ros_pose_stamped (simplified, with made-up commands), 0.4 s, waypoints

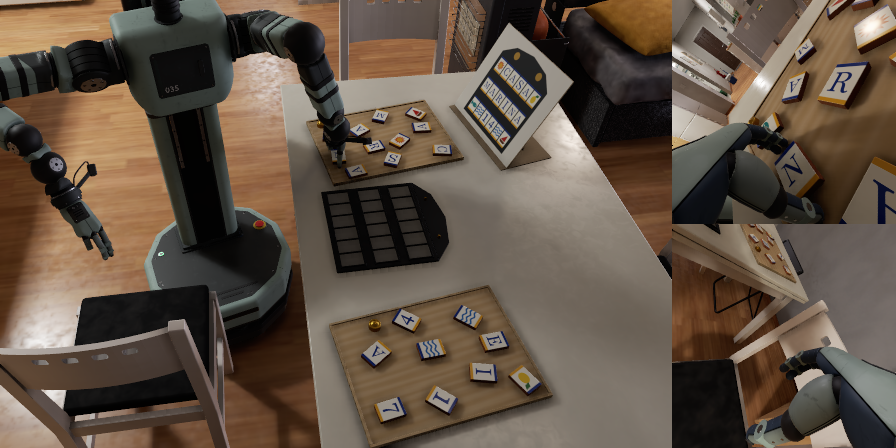R 427 -303 131, 0 0 -100, 94 34 0, 66, tips 13 0 105, 20 79 105, 5 79 105, -8 34 56. L 229 374 20, -1 1 -100, 96 -29 -1, 72, tips 13 3 104, 20 -82 105, 5 -82 105, -9 -34 56. Base. Camera 1476 -164 1170, -63 27 -73, 39 92 0
right_pose: {position: {x: 0.4269, y: -0.3028, z: 0.1312}, orientation: {x: -0.575, y: -0.818, z: 0.001, w: 0.000}}
right_gripper: {position: 0.0664}
right_thumb: {thumb_x: 0.0126, thumb_y: 0.0000, thumb_z: 0.1049}
right_index: {index_x: 0.0195, index_y: 0.0789, index_z: 0.1051}
right_middle: {middle_x: 0.0052, middle_y: 0.0792, middle_z: 0.1053}
right_ring: {ring_x: -0.0084, ring_y: 0.0338, ring_z: 0.0557}
left_pose: {position: {x: 0.2285, y: 0.3742, z: 0.0204}, orientation: {x: -0.804, y: -0.594, z: 0.000, w: 0.006}}
left_gripper: {position: 0.0722}
left_thumb: {thumb_x: 0.0129, thumb_y: 0.0029, thumb_z: 0.1045}
left_index: {index_x: 0.0198, index_y: -0.0818, index_z: 0.1051}
left_middle: {middle_x: 0.0052, middle_y: -0.0820, middle_z: 0.1051}
left_ring: {ring_x: -0.0086, ring_y: -0.0336, ring_z: 0.0558}
base: {forward: 0.0000, left: 0.0000, turn_left: 0.000}

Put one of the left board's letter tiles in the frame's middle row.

right_pose: {position: {x: 0.4268, y: -0.3029, z: 0.1312}, orientation: {x: -0.576, y: -0.817, z: 0.002, w: 0.000}}
right_gripper: {position: 0.0667}
right_thumb: {thumb_x: 0.0127, thumb_y: -0.0002, thumb_z: 0.1049}
right_index: {index_x: 0.0195, index_y: 0.0796, index_z: 0.1050}
right_middle: {middle_x: 0.0052, middle_y: 0.0794, middle_z: 0.1053}
right_ring: {ring_x: -0.0081, ring_y: 0.0338, ring_z: 0.0560}
left_pose: {position: {x: 0.2296, y: 0.3744, z: 0.0228}, orientation: {x: -0.804, y: -0.594, z: 0.000, w: 0.006}}
left_gripper: {position: 0.0617}
left_thumb: {thumb_x: 0.0129, thumb_y: -0.0020, thumb_z: 0.1043}
left_index: {index_x: 0.0198, index_y: -0.0751, index_z: 0.1052}
left_middle: {middle_x: 0.0052, middle_y: -0.0761, middle_z: 0.1051}
left_ring: {ring_x: -0.0086, ring_y: -0.0336, ring_z: 0.0559}
